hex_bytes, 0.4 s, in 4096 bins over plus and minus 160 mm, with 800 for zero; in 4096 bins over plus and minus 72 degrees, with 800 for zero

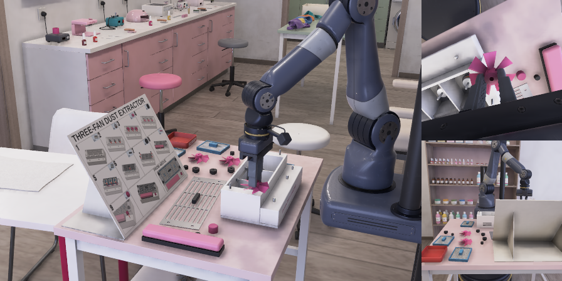R 124 574 1232, 0 100 0, -45 0 -89, 21. Base. Camera 718, 1 35 94, 100 -2 0

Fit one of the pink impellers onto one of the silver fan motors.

5F64B381F80A802778E54800800800
